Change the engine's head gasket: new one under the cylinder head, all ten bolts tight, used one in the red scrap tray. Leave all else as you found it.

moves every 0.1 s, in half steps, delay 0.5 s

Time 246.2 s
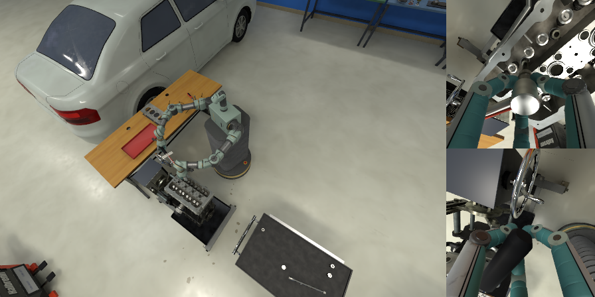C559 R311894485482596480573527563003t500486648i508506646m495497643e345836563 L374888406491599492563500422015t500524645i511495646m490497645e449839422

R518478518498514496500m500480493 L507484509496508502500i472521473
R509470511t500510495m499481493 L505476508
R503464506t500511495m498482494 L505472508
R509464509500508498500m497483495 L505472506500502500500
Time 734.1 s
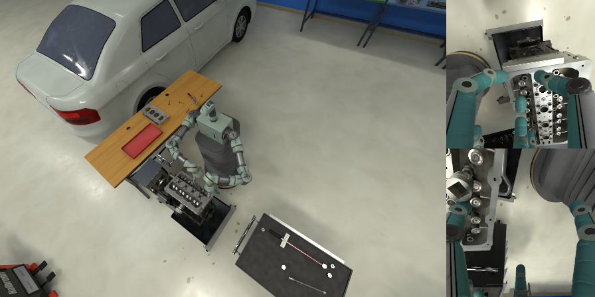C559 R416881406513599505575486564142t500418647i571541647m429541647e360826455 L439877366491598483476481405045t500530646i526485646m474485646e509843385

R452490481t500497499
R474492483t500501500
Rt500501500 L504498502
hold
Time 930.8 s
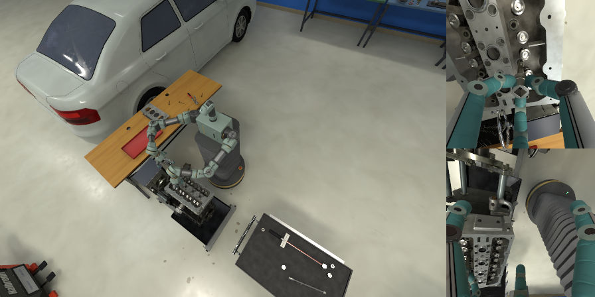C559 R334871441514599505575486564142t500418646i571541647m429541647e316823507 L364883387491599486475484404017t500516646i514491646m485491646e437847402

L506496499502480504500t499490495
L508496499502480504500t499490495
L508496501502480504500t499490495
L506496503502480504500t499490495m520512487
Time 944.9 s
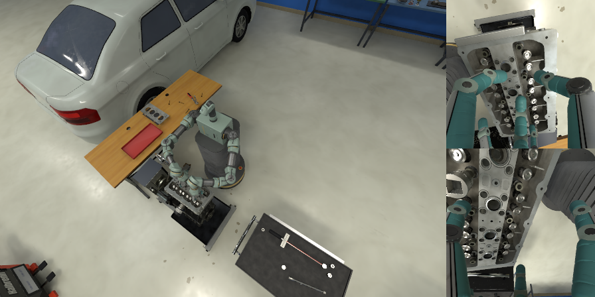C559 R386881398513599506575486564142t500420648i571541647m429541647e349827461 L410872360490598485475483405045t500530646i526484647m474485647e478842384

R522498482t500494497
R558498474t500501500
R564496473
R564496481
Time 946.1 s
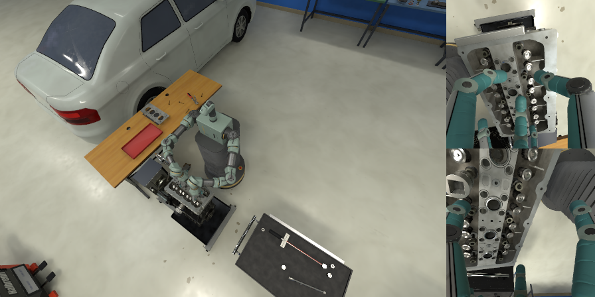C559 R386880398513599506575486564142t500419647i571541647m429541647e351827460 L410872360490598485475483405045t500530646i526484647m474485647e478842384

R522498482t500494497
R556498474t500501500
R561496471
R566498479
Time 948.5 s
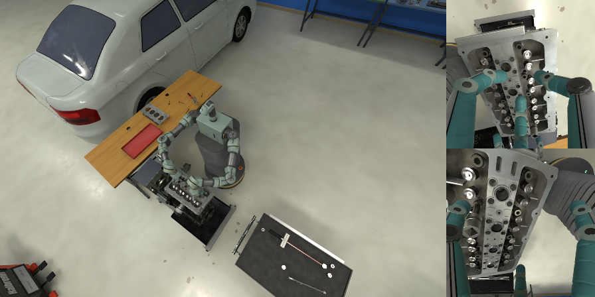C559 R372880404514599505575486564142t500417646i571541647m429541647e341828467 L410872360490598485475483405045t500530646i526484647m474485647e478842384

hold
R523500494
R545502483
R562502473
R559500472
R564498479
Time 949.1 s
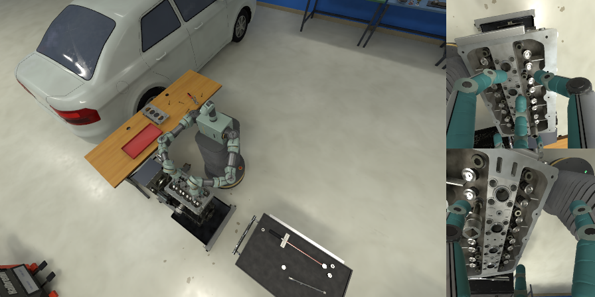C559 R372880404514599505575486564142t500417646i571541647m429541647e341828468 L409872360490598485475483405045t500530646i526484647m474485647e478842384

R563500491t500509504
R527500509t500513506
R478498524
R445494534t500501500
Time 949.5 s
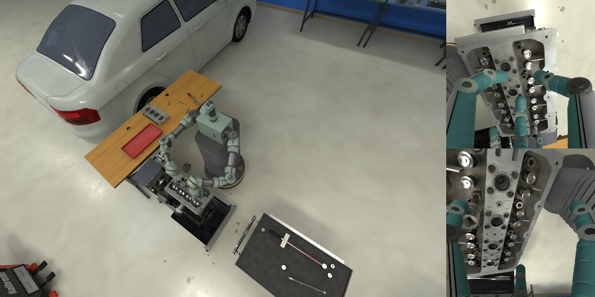C559 R378881400513599505576487563142t500411643i571541647m429541647e347828463 L409872360491598485475483405045t500530646i526484647m474485647e478842384

R439496536t500498499
R434496527t500494498
R433496515t500487496
R469496495t500483494
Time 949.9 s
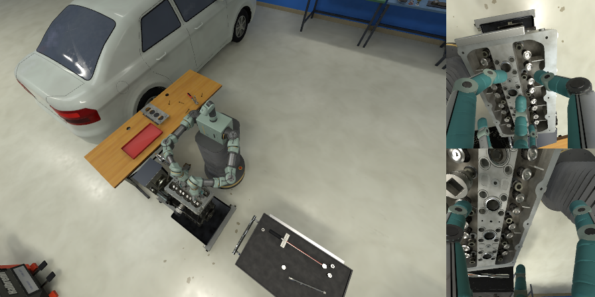C559 R386881398513599506575486564142t500420647i571541647m429541647e351828460 L410872360490598485475483405045t500530646i526484647m474485647e478842384

R520498482t500493497
R555498472t500501500
R563496471
R564498481t500505502
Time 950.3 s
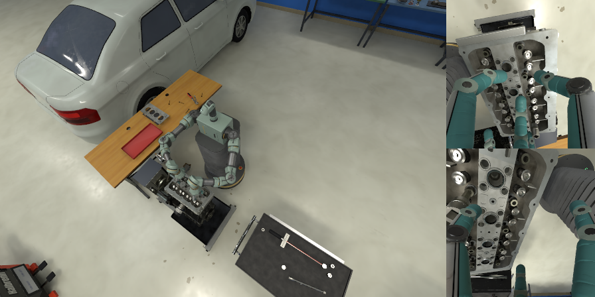C559 R377880404514599505575486565142t500427650i571541647m429541647e343828466 L410872360490598485475483405045t500530646i526484647m474485647e478842384

R564500493t500510504
R525500511t500513506
R478496524e481498512
R445496534t500501500e459500530
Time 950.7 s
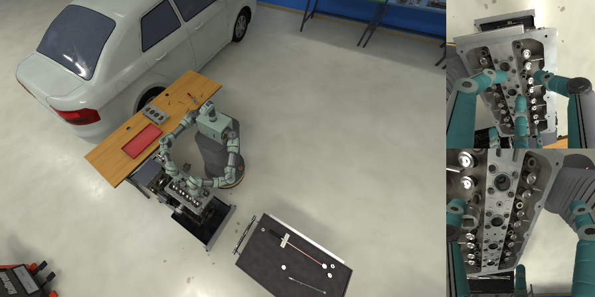C559 R378880399513599505576486563142t500410643i571541647m429541647e347828463 L409872360491598485475483405045t500530646i526484647m474485647e478842384

R437496535t500498499e457498533
R430496527t500493498
R431496513t500486496
R467498493t500481494
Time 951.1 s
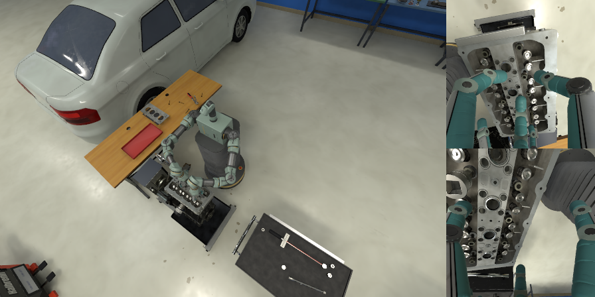C559 R386881399513599506575486564142t500420647i571541647m429541647e351828460 L410872360490598485475483405045t500530646i526484647m474485647e478842384

R522500480t500492496
R558498474t500500499
R564496473t500503501
R564496481t500505503
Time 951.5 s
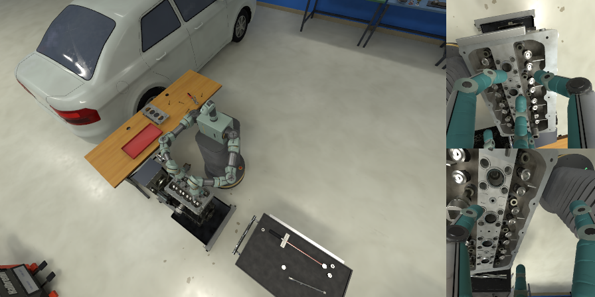C559 R375880404513599505575486565142t500423649i571541647m429541647e342827467 L410872360490598485475483405045t500530646i526484647m474485647e478842384

R562500494t500510505
R523500512t500513506
R474498525t500505502
R443496532t500500499
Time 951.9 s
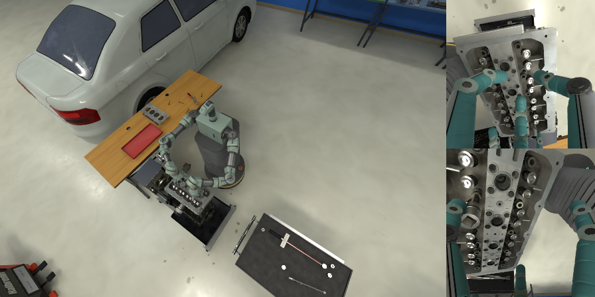C559 R377880400513599506576486564142t500411643i571541647m429541647e345827464 L409873360491598485475483405045t500530646i526484647m474485647e478842384

R437496535t500498499
R432496527t500494498
R431496515t500488496
R467498495t500483494
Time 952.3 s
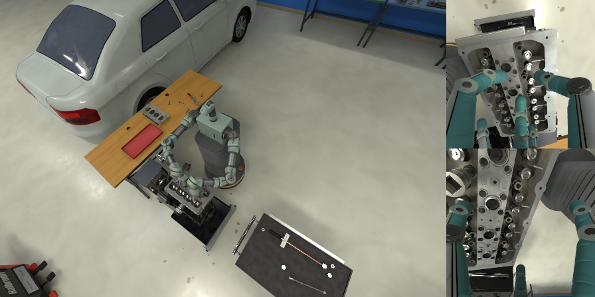C559 R386880399513599506575486564142t500420648i571541647m429541647e351827460 L410872360490598485475483405045t500530646i526484647m474485647e478842384

R520498482t500493497
R558498474t500500499
R565496471t500503501
R564498479t500504502
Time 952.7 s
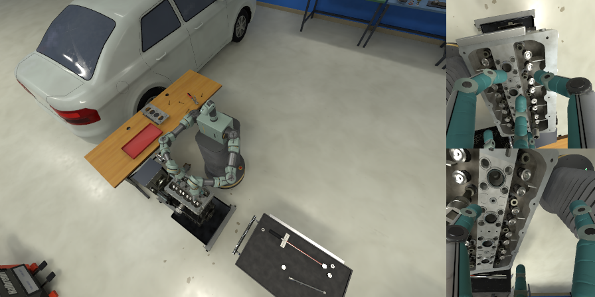C559 R377880404514599505575486565142t500427650i571541647m429541647e343827466 L410872360490598485475483405045t500530646i526484647m474485647e478842384

R561498492t500509505
R521500512t500512506
R476498525t500505502
R443496534t500500499
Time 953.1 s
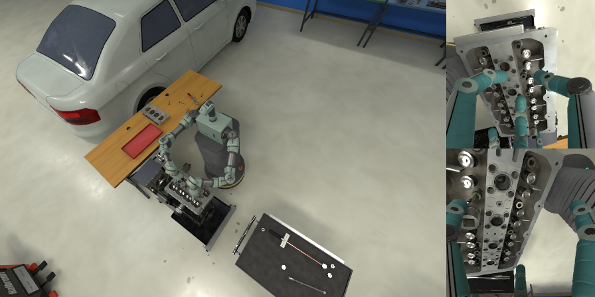C559 R377880400513599506576486564142t500412644i571541647m429541647e345827464 L409873360491598485475483405045t500530646i526484647m474485647e478842384

R439496535
R432496527t500494498
R431496515t500487496
R467498495t500482494
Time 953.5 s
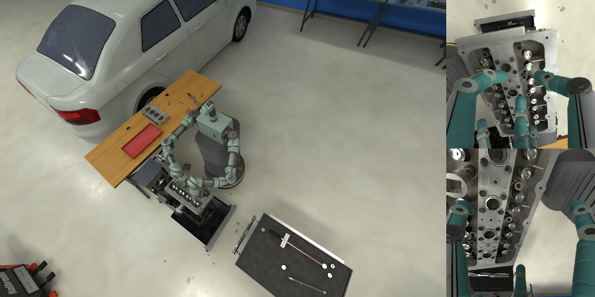C559 R385880399513599505575486564142t500420648i571541647m429541647e349827461 L410872360490598485475483405045t500530646i526484647m474485647e478842384

R520500480t500491497
R555498472t500499500
R564496473t500503501
R564496481t500505502
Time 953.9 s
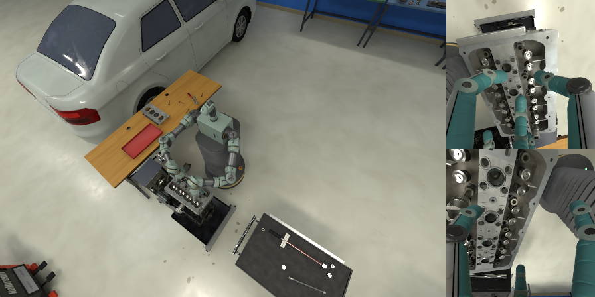C559 R377880404514599505574486565141t500429650i571541647m429541647e344827466 L410872360490598485475483405045t500530646i526484647m474485647e478842384

R564498493t500510504
R525498511t500514506
R476498525
R443496534t500501500
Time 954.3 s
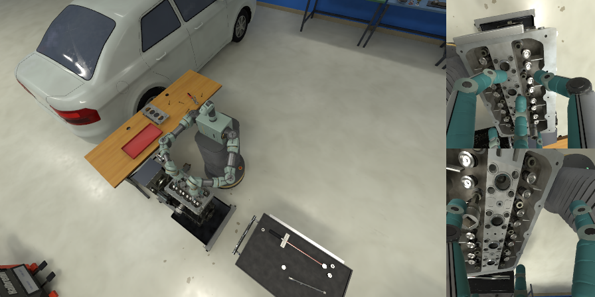C559 R377880400513599506576486564142t500411644i571541647m429541647e345827464 L409873360491598485475483405045t500530646i526484647m474485647e478842384

R439498535t500498499
R432498527t500493498
R427498516t500486496
R442498504t500481494
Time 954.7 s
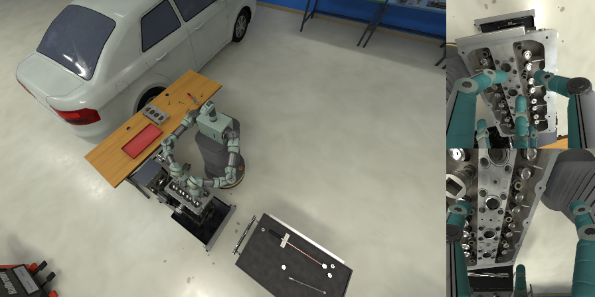C559 R386880399513599506575486564142t500420647i571541647m429541647e351827460 L410872360490598485475483405045t500530646i526484647m474485647e478842384

Rt500491496
Rt500500499
Rt500503501
R505494506
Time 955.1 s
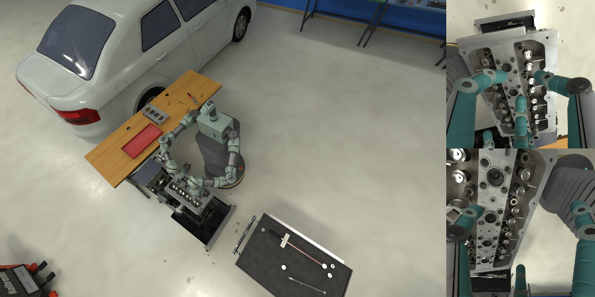C559 R377879404514599505574486565140t500430650i571541647m429541647e344827466 L410872360490598485475483405045t500530646i526484647m474485647e478842384

hold
hold
R521498494
R545498483
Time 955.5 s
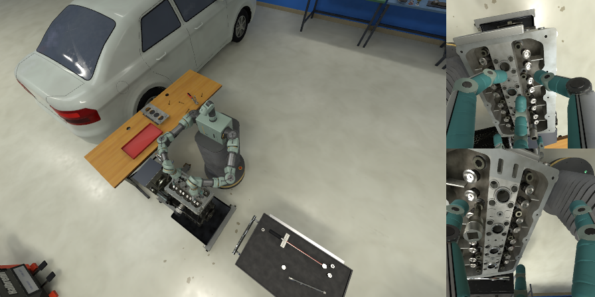C559 R371880403514599505575486564142t500417646i571541647m429541647e341827468 L409872360491598485475483405045t500530646i526484647m474485647e478842384

R562498473
R561498471
R564498479t500502501
R563500489t500509504
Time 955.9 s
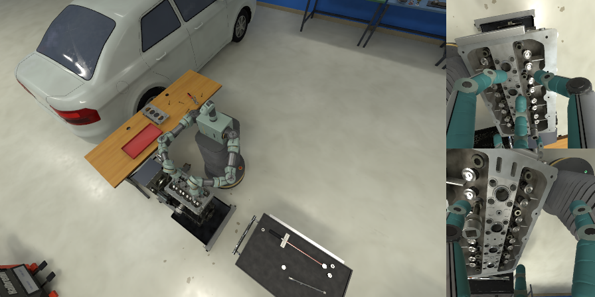C559 R372879404514599505575486564142t500418646i571541647m429541647e342827467 L409872360491598485475483405045t500530646i526484647m474485647e478842384

R529500509t500513506
R480498524
R445494534t500501500
R437496537t500498499
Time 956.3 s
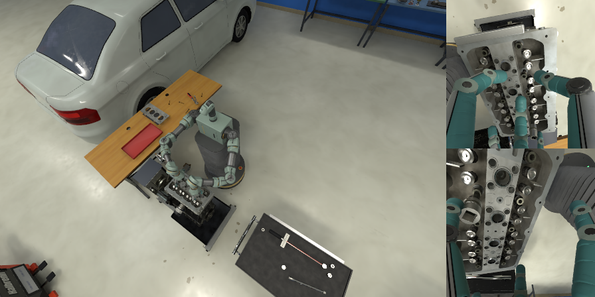C559 R379880399513599505576487563142t500409642i571541647m429541647e347827463 L409872360491598485475483405045t500530646i526484647m474485647e478842384

R432496527t500495498
R433496515t500488496
R467498495t500483494
R522500482t500493497
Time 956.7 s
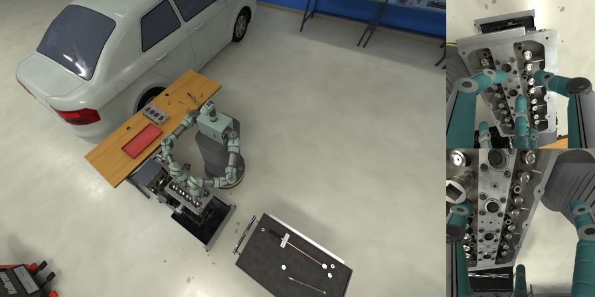C559 R383880400514599505575486565142t500423649i571541647m429541647e347827463 L410872360490598485475483405045t500530646i526484647m474485647e478842384

R556500474t500499500
R563496471t500503501
R564496481
R562498494t500510504
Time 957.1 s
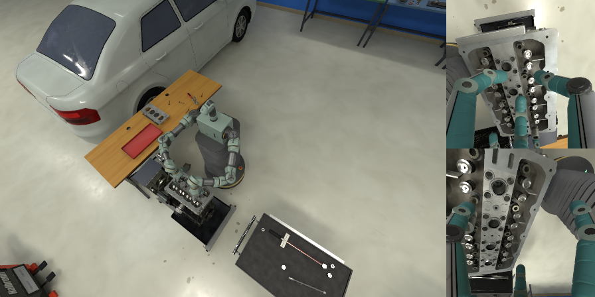C559 R373879404514599505575486564142t500417646i571541647m429541647e342827467 L409872360491598485475483405045t500530646i526484647m474485647e478842384

R523500512t500512506
R476498523t500506503
R445496532t500500501
R439496535t500498499
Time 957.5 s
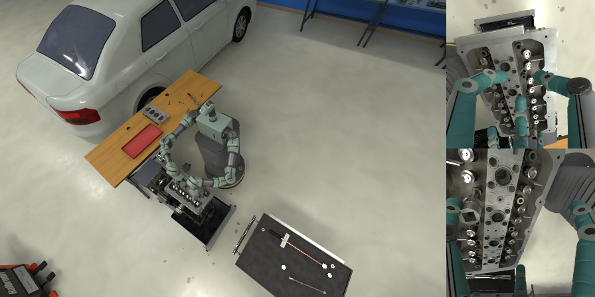C559 R381879398513599505576486564142t500409642i571541647m429541647e349827461 L409872360491598485475483405045t500530646i526484647m474485647e478842384

R432496527
R433496515t500488495
R467498495t500483494
R520498482
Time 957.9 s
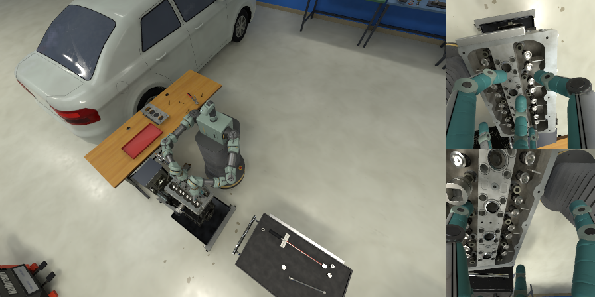C559 R384880400514599505575486564142t500421648i571541647m429541647e349827461 L410872360490598485475483405045t500530646i526484647m474485647e478842384

R556498474t500499500
R563496471t500503501
R564498481
R564500493t500511505
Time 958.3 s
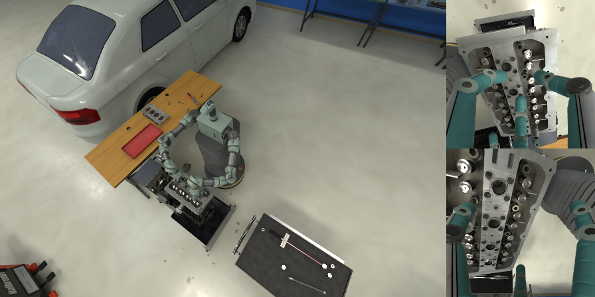C559 R373879404514599505575486565142t500420647i571541647m429541647e342828467 L409872360490598485475483405045t500530646i526484647m474485647e478842384

R525500511t500514506
R476498525
R443496532t500501500e461500528
R437496535t500497499e459498530
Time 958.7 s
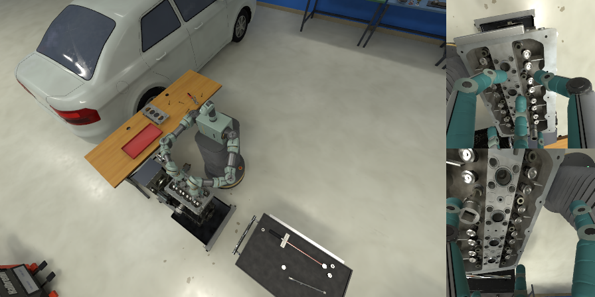C559 R379879399513599505576486563142t500408642i571541647m429541647e347827463 L409872360491598485475483405045t500530646i526484647m474485647e478842384

R432496527
R431496515t500485495
R465498496t500481494
R520500480
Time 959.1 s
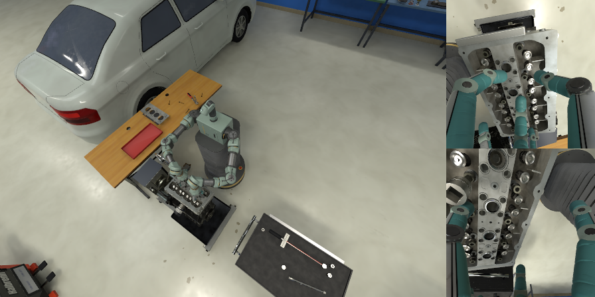C559 R384879400514599505575486565142t500422648i571541647m429541647e349827461 L410872360490598485475483405045t500530646i526484647m474485647e478842384

R557498472t500500499
R566496473t500503501
R562496481t500505502
R560498494t500509504
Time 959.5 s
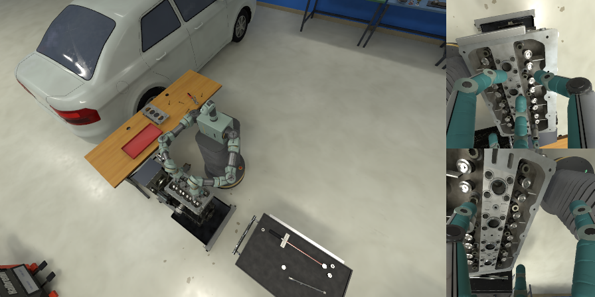C559 R373879404514599505575486565142t500420647i571541647m429541647e342827467 L409872360490598485475483405045t500530646i526484647m474485647e478842384

R521500512t500512505
R476498525t500505502
R445498534t500500501
R439496535t500498500
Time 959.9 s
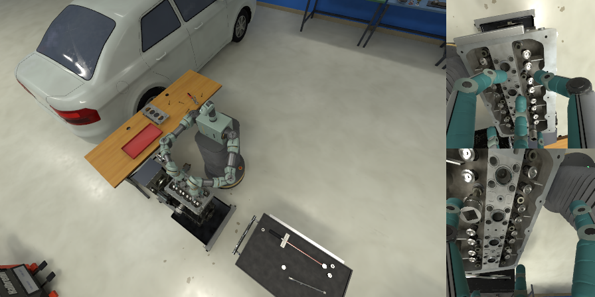C559 R380879399513599505576486564142t500409642i571541647m429541647e347826463 L409872360491598485475483405045t500530646i526484647m474485647e478842384

R432496527t500494498
R433496515t500488495
R467496495t500483493
R520498482t500493497
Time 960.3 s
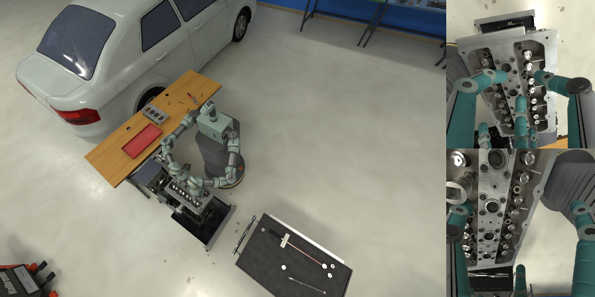C559 R384879400514599505575486565142t500421648i571541647m429541647e349826461 L410872360490598485475483405045t500530646i526484647m474485647e478842384

R555498472t500501500
R563496471
R564496481t500504502
R564500493t500510505
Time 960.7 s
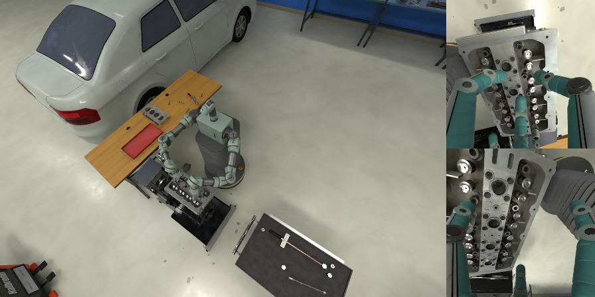C559 R373879404514599505575486564142t500417646i571541647m429541647e342827467 L409872360491598485475483405045t500530646i526484647m474485647e478842384

R525500511t500513506
R478498524t500506502
R445496532t500500499
R439498535t500498499
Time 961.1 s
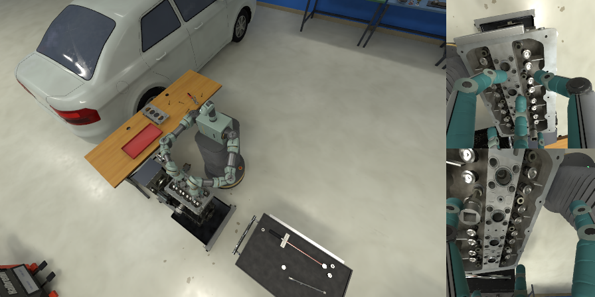C559 R379879399513599505576486563142t500409642i571541647m429541647e347826463 L409872360491598485475483405045t500530646i526484647m474485647e478842384

R432498527t500494498
R425496518t500487496
R442496506t500482494
R474496499
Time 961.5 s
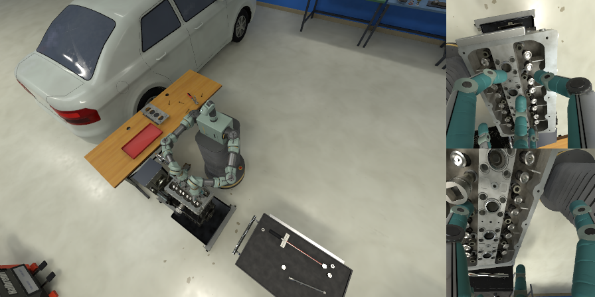C559 R384879400514599505575486564142t500422648i571541647m429541647e349826461 L410872360490598485475483405045t500530646i526484647m474485647e478842384

Rt500499500
R504494504t500503501
hold
R504496504t500502501
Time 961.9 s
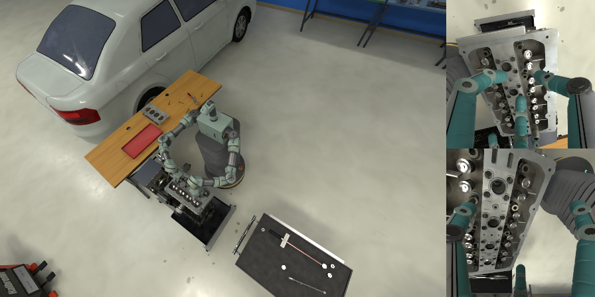C559 R372879404514599505575486564142t500417646i571541647m429541647e341827468 L409872360491598485475483405045t500530646i526484647m474485647e478842384

R524496496
R549496485
R562494475
R563496471
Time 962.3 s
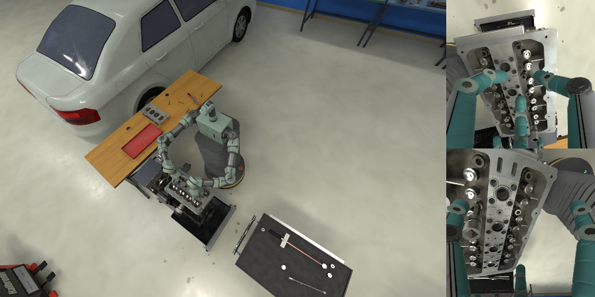C559 R372878404514599505575486564142t500417646i571541647m429541647e341826468 L410872360490598485475483405045t500530646i526484647m474485647e478842384

R568496479t500504501
R567498491t500510504
R529500511t500514506
R478498524
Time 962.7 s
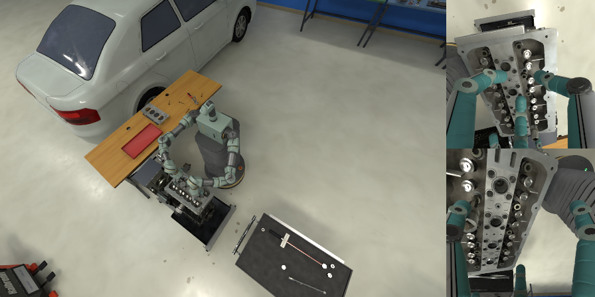C559 R377878402513599506576486563142t500415646i571541647m429541647e345826465 L409872360491598485475483405045t500530646i526484647m474485647e478842384

R443498534t500501500
R437496535t500498499
R434496527t500494498
R435496515t500487496
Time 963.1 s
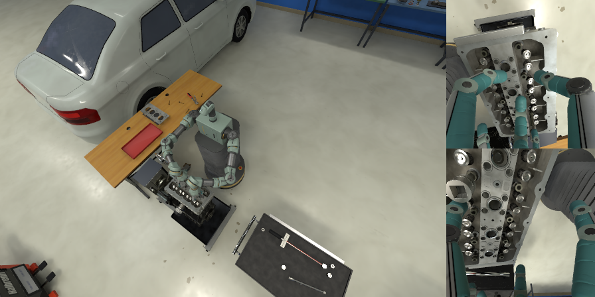C559 R387878398513599506575486564142t500418647i571541647m429541647e351826460 L410872360490598485475483405045t500530646i526484647m474485647e478842384

R469498495t500483495
R520500482
R555498472t500499500
R563496471t500503501
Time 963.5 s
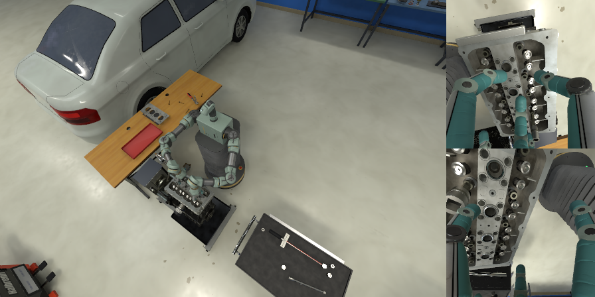C559 R380878403514599505574486566140t500430650i571541647m429541647e345826464 L410872360490598485475483405045t500530646i526484647m474485647e478842384

R566496479t500506502
R564500493t500511504
R525500511t500513505
R476496525t500505502
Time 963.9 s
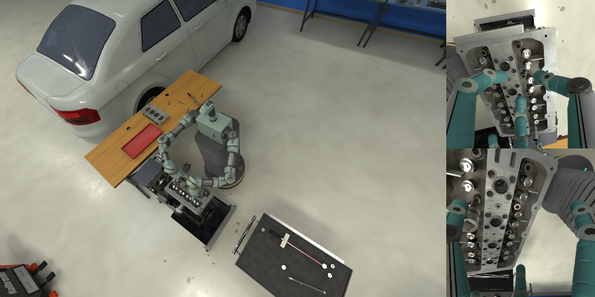C559 R376878402514599506575486564142t500414645i571541647m429541647e343826466 L409873360491598485475483405045t500530646i526484647m474485647e478842384

R445494534t500499500
R439496536
R434496527
R435496515t500489497
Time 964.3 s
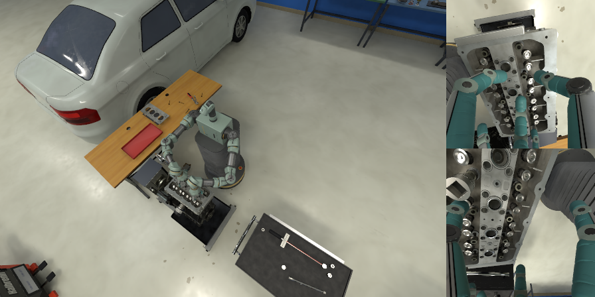C559 R386878398513599506575486564142t500418646i571541647m429541647e350826460 L410872360490598485475483405045t500530646i526484647m474485647e478842384

R471496495t500485495
R522498482t500493497
R555498472t500500499
R561498471t500503501
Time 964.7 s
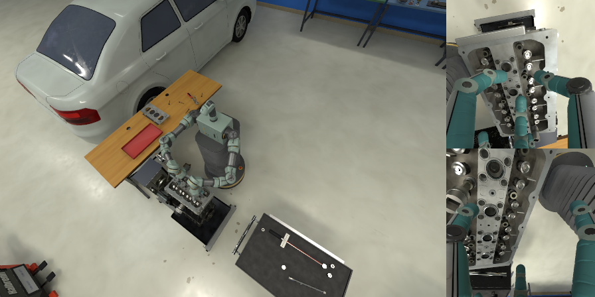C559 R380878403514599505574486565141t500428650i571541647m429541647e345826464 L410872360490598485475483405045t500530646i526484647m474485647e478842384

R566498479t500505502
R564500493t500510505
R525498511t500513506
R476496525t500505502
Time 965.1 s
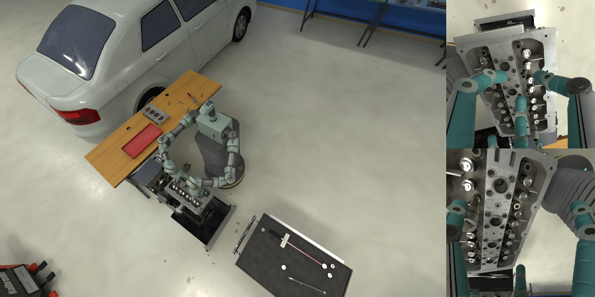C559 R376878402514599506575486564142t500415645i571541647m429541647e343826466 L409873360491598485475483405045t500530646i526484647m474485647e478842384

R443494532t500500499
R439496535t500498499e457496535
R432498527t500494498e465500528
R435496515t500488497e476498521
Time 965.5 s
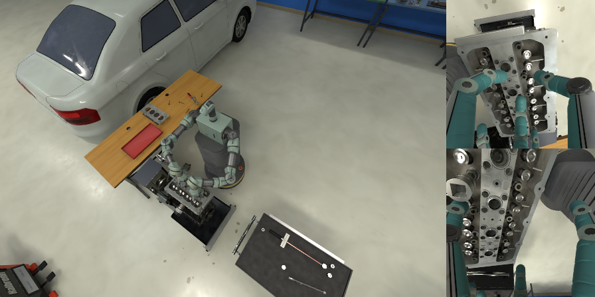C559 R387878399513599506575486564142t500419647i571541647m429541647e351826460 L410872360490598485475483405045t500530646i526484647m474485647e478842384

R469498495t500484495
R522500482t500493497
R556498474t500500499
R564496473t500503501
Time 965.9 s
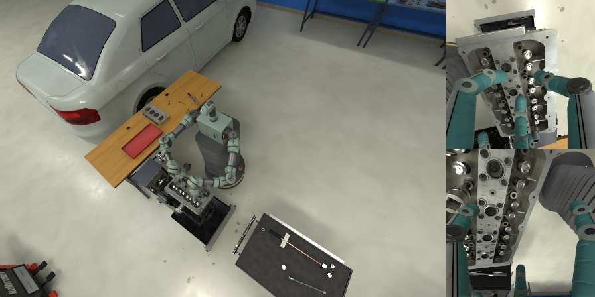C559 R381877403514599505574486565141t500429650i571541647m429541647e345826464 L410872360490598485475483405045t500530646i526484647m474485647e478842384

R566496481
R565498491t500512505
R527498511t500515507
R478498524t500508503
